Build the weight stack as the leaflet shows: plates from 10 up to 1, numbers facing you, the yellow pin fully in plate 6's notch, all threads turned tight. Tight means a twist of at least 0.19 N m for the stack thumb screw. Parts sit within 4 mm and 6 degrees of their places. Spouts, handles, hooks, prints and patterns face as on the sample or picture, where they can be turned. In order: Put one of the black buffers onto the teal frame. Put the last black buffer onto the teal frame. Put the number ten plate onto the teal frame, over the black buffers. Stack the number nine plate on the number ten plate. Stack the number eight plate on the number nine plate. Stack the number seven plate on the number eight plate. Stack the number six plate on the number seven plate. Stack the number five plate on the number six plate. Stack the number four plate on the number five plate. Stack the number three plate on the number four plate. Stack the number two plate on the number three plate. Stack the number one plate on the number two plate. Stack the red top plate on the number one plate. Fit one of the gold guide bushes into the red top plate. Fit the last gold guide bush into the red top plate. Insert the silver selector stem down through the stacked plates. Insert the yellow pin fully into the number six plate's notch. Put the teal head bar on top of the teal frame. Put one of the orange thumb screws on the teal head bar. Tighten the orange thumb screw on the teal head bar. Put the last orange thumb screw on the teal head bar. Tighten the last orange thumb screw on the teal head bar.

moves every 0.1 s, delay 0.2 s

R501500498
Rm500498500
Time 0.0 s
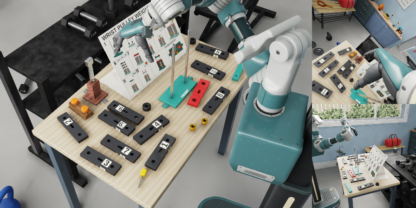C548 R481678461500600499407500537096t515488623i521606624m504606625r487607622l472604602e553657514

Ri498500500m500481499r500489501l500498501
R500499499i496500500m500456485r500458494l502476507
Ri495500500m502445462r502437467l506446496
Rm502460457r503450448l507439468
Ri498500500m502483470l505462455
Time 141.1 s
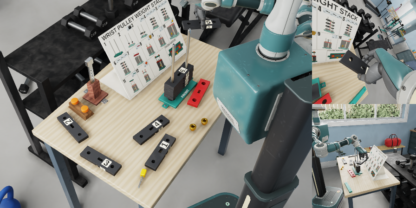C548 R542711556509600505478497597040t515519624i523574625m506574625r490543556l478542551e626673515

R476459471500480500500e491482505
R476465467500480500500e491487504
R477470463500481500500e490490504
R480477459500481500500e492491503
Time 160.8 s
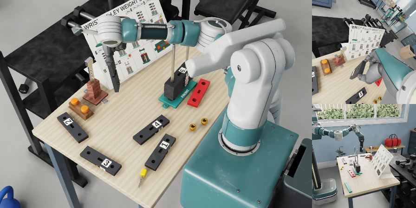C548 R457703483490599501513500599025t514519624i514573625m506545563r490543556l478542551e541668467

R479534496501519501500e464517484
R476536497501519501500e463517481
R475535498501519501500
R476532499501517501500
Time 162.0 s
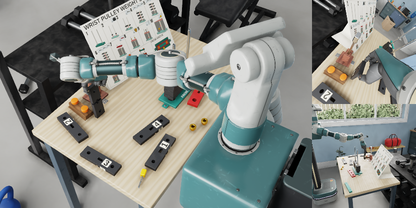C548 R437737483490599508559500581025t513519624i514573625m506545563r490543556l478542551e510682449

hold
R506498495
R511499491
R517500487499500499500
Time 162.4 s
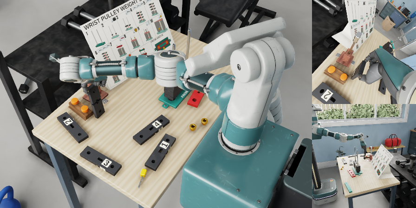C548 R438737483490599508559500581025t513519624i514573625m506545563r490543556l478542551e511682449

R521501484e517505510
R523506481499500499500e519506510
R525510480498500498500e519508508
R526514479e520511506
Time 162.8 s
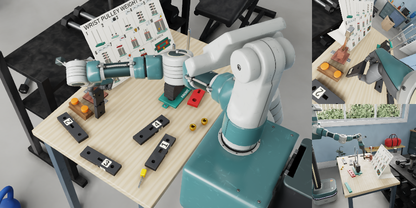C548 R446738477490599507559500581025t514519624i514573625m506545563r490543556l478542551e519684454

R525519480498500498500e519513504
R523523481498500498500t504532490e517514502
R521526482498500498500e514514500
R520527484498500497500
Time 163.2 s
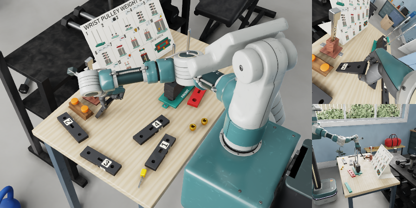C548 R458746468493600505559500581025t513519624i514573625m506545563r490543556l478542551e527689456

R518528486
R515528488499500498500
R513528490498500498500
R509526492498500498500
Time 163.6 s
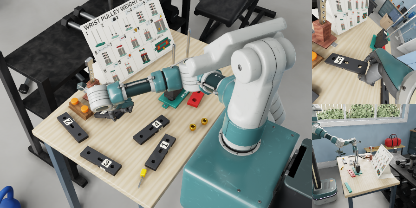C548 R464757464496600503559500581025t514519624i514573625m506545563r490543556l478542551e532695455

R507524494499500498500
R504520496
R503516497499500499500
R502511498e497502498
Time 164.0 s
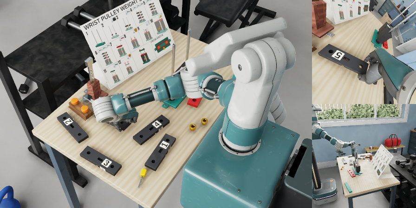C548 R467768461498600501559500581025t514519624i514573625m506545563r490543556l478542551e533700452

R501508499499501499500e497500498
R500503499e497500499
hold
hold
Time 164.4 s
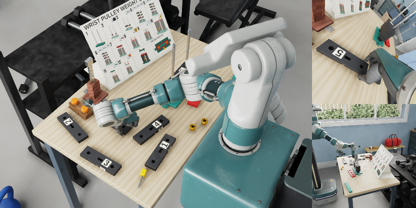C548 R468772461499600500559500580025t514519624i514573625m506545563r490543556l478542551e532701451

hold
R501499499t503525494i504476494
Rt501509499i501492499
Rt500499500i500501500
Rt500499500
Rt500499500i500502500
Rt500499500i500502500
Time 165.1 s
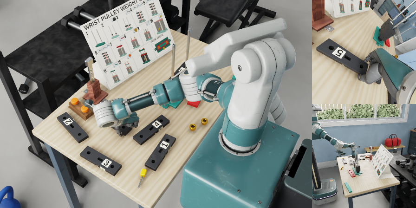C548 R468772461499600500559500580028t514516625i514574625m506545563r490543556l478542551e532701452

Rt500495500i500505500m500500502r500499501l500499501
Rt500493500i500508500m500499506r500499502l501498504
Rt501496500i501505500m500500506r500498506l500499503
Rm500500506r500499504l501498505
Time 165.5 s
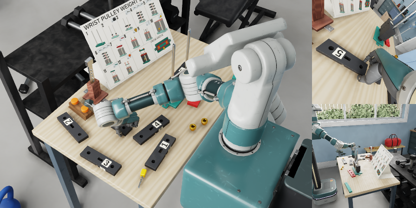C548 R468772461499600500560501580037t514511625i514582625m506544567r490542558l478541553e532701452

Rt501501500m500500505r500497504l500500503
Rm500499504r500498504l500500503
Rl500500502
Rm500500502
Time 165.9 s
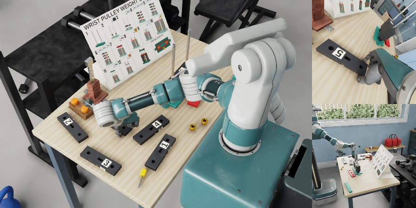C548 R468772461499600500560501580037t515511625i515582625m506543573r490539564l478540557e532701452

Rr500501501l501500501
Rr500501501l501500501
R500498499r500501501
R500490499l500499501
R500481499r500500501
R500475499
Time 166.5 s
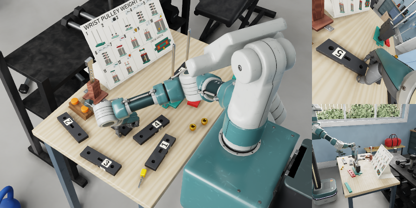C548 R468771461499600500560501580037t515511625i515582625m506544575r490540565l479540559e532700452

R500473499
R500474499
R501478499
R501487499
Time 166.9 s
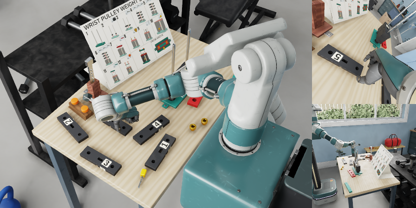C548 R468760461499600500559501580037t515511625i515582625m506544575r490540566l478539560e533697455

hold
hold
hold
hold
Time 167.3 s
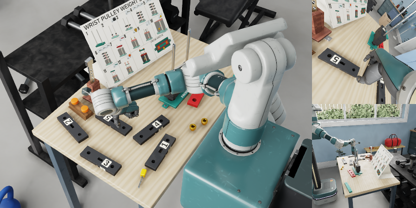C548 R468757461499600500560501580037t515511625i515582625m506544575r490540566l478539560e533696455

hold
Rt500498500i501504501m500500504
Rt500491500i503511501m499504521
Rt500483500i505518500m498525542
Rt500480499i506518498m499548543
Rt500486498i506512498m500556527
Rm502536507
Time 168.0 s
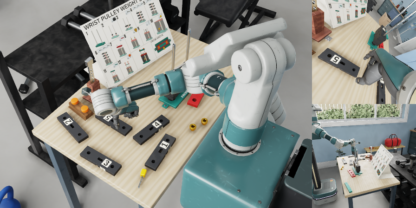C548 R468757461499600500560501580064t515498625i519598626m504556609r490540566l478539560e533696455

Rm502519500
hold
hold
hold
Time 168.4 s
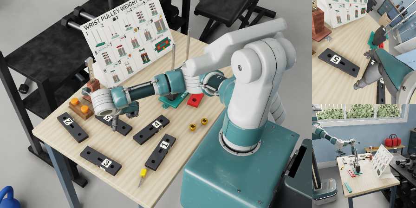C548 R468757461499600500560501580096t515488623i524606624m506605625r490540566l478539560e533696455

hold
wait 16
R502496497499495501500t500508501i500492501m500496500
R503491496497489502500t500514501i500487501m500490500e512491509
R506487495495485502500t500515501i500486501m500488500e517487512
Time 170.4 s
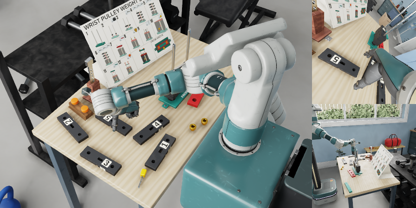C548 R468756461499600499558501582096t515490623i524604625m507606625r490540566l478539560e534696456

R507485495494483502500t500513500i500488500m500488500
R507484493494483502500t500513500i500488500m500488500
R507481493494483502500t500514500i500489500m500488500
R508477492494482501500t500514500i500488500m500488500
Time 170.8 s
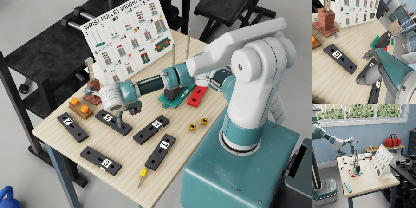C548 R470751459497600491537509592065t515508624i524586625m507590625r490540566l478539560e542690461

R509474490494482501500i500489500m500488500
R509470488494483501500t500502500i500495500m500489500
R511467487493483500500t500502500i500497500m500495500
R512462486493483499500t500501500i500498500m500499500e518479509
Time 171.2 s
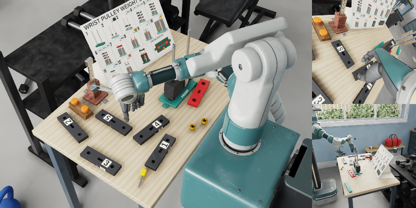C548 R474740455499598482512518598038t515521624i524573625m507575625r490540566l478539560e551685465

R514458484494482499500t501511498i499493499m500496499r500501498l501500499e517477508
R515456483494482499500t500502500i500498500m500498500r500501500l501500500e517478507
R516455482493483498500t500498500i500501500
R515456483493483497500t499495501r500500501
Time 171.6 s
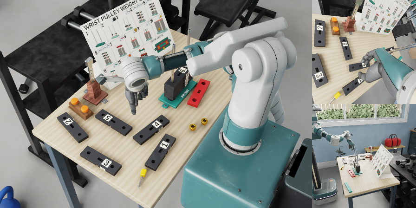C548 R481721447507596473484528595029t516526624i523569625m507571625r490541566l479539559e558676468

R514458485494483497500
R512466487495485498500
R509475490496489498500
R505486494498494499500
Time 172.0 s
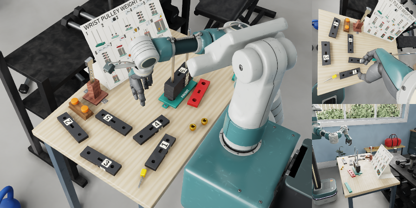C548 R487706442516594469466535587034t515522625i523571625m507571625r490541566l479539560e562669469

hold
hold
hold
hold
hold
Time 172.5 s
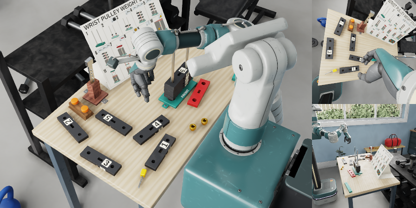C548 R488703441518593468462537585034t515522625i523571625m507571625r490541566l479539560e562668470

B501498500
B502497500
hold
hold
B500499500
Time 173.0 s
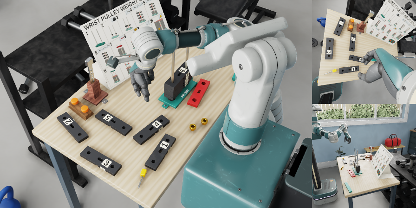C548 R488703442518593468462537585034t515522625i523571625m507571625r490541566l479539560e562668471

B501498500
B502497500
B502497500
B502496500
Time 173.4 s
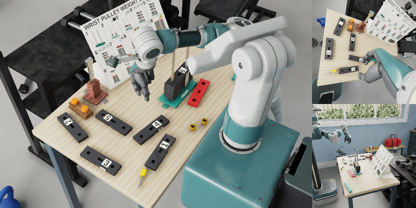C548 R488703443518593468462537585034t515522625i523571625m507571625r490541566l479539560e562668471

B503495500
B504494500
B504493500
B504493500
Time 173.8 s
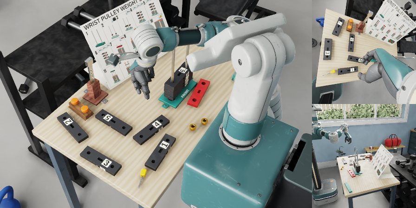C548 R488703445518593468462537585034t515522625i523571625m507571625r490541566l479539560e562668474

B504493500
B505492500
B505492500
B506491499
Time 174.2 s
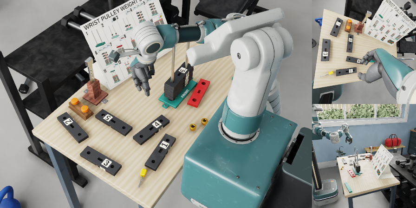C548 R488703449518593468462537585034t515522625i523571625m507571625r490541566l479539560e562668477

B506491499
B506490500
B505491500
B505491500
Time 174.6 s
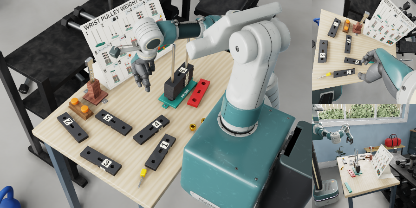C548 R488703453518593468462537585034t515522625i523571625m507571625r490541566l479539560e563668482

B506491500
B506490500
B506490500
B505491500
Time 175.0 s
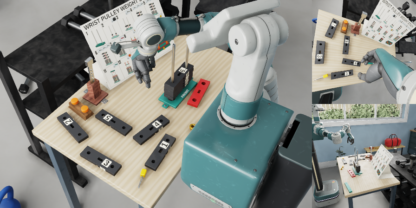C548 R489703458518593468462537585034t515522625i523571625m507571625r490541566l479539560e563668486

B505491500
B505492499
B505492500
B505493500
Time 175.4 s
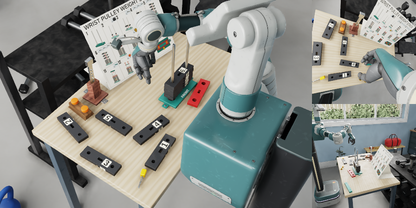C548 R489703462518593468462537585034t515522625i523571625m507571625r490541566l479539560e563668491

B505493500
B504493499
B503494500
B503495500
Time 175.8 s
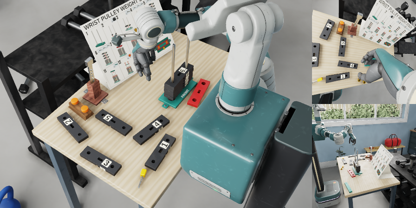C548 R489703466518593468462537585034t515522625i523571625m507571625r490541566l479539560e563668494

B503496500
B502496500
B502497500
hold
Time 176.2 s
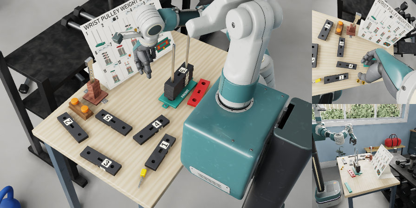C548 R489703468518593468462537585034t515522625i523571625m507571625r490541566l479539560e563668497

B501499500
hold
hold
hold
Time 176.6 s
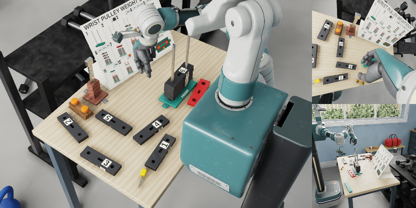C548 R489703469518593468462537585034t515522625i523571625m507571625r490541566l479539560e563668497

hold
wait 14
R492496508499499499500
R483492518498497499500e492492501
R474488526497495498500e487488502
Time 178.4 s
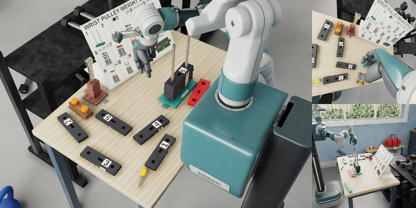C548 R488702470519593467462538584034t515522625i523571625m507571625r490541566l479539560e563668497

R471486530497495498500e481489501
R469485532497495498500e477492500
R469486532497494498500
R470486532497494498500
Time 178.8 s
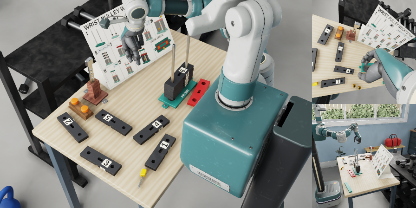C548 R476697483524590464457543580034t515522625i523571625m507571625r490541566l479539560e554663498

R471486531498495498500
R476488525498496498500
R482491518499497499500
R490496509
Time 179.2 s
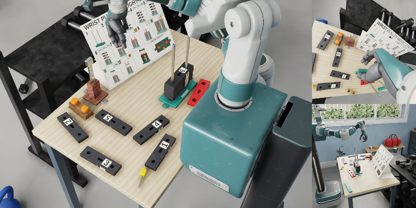C548 R464691496530587462453548574034t515522625i523571625m507571625r490541566l479539560e542660496

R497498502500499500500
hold
hold
hold
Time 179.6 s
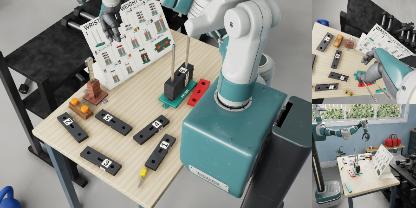C548 R462690499531587462452549573034t515522625i523571625m507571625r490541566l479539560e539659495

B499495501
B497487503
B495476505
B493467506
B492460507
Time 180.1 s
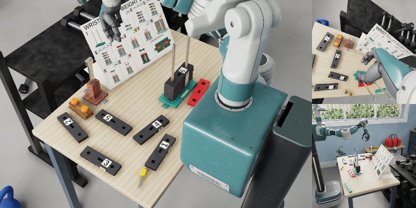C548 R464690501532587463451549572034t515522625i523571625m507571625r490541566l479539560e542660499

B491455509
B490452510
B490451510
R500499498 B490452510
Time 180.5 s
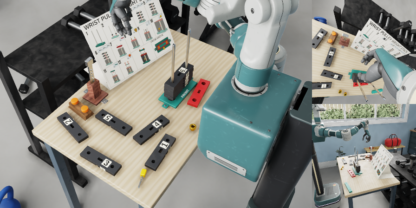C548 R473690511532587463450549571034t515522625i523571625m507571625r490541566l479539560e551660512

B491456509
B492461508
B493468506
B495475505
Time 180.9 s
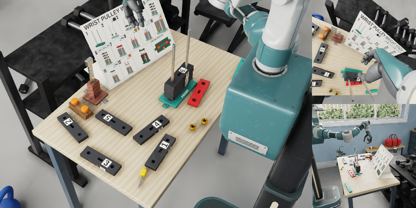C548 R483690523533587464448549570034t515522625i523571625m507571625r490541566l479539560e561659525

B497485503
B500494502
B505495502
B513488504
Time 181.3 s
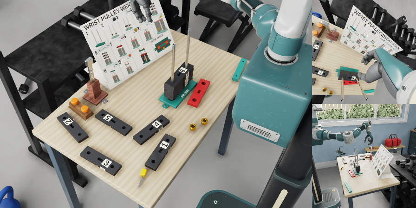C548 R488690529534587464447549569034t515522625i523571625m507571625r490541566l479539560e564659531

B523478507
B531468509
B538461511
B543457513
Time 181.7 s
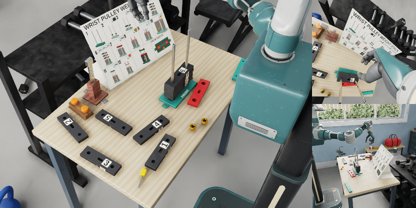C548 R483690535534587465446549569034t515522625i523571625m507571625r490541566l479539560e559660541

B546455514
B547454514
B547454514
B544457513
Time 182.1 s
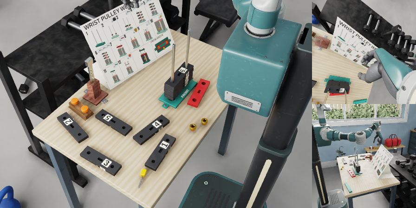C548 R471690557536587466444549566034t515522625i523571625m507571625r490541566l479539560e546660566

B540462512
B533468510
B526474508
B517482505
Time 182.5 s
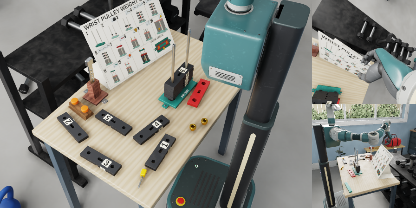C548 R459690577537587467441549564034t515522625i523571625m507571625r490541566l479539560e534659587

B509492503
hold
hold
hold
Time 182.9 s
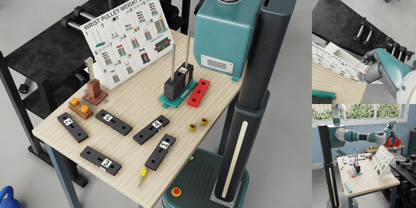C548 R454690584537587468440549563034t515522625i523571625m507571625r490541566l479539560e530659593

hold
hold
hold
hold
